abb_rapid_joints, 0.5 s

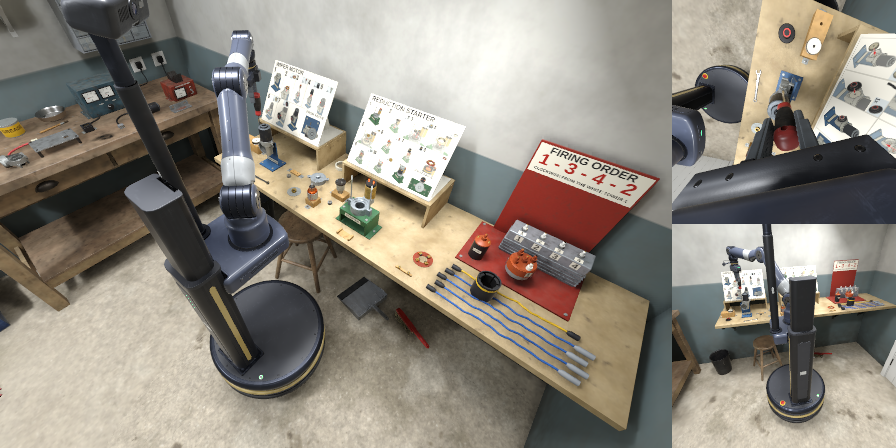R joints -44 45 36 0 100 -79, 474 397 1175, 1 0 -100, 84 54 0, 31. Torso joints 536. Base. Camera -321 -719 1771, 53 44 -73, 63 -77 0
MoveAbsJ [-43.8,44.6,35.6,-0.3,99.6,-78.7], vmax, fine, tool0;
g_MoveTo 31.0;
Set_torso [536.0];
Set_base [0.0,0.0,0.0];

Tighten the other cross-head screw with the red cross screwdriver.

MoveAbsJ [-43.9,44.4,36.6,-0.3,98.5,-100.8], vmax, fine, tool0;
g_MoveTo 22.1;
Set_base [0.0,-0.1,0.0];
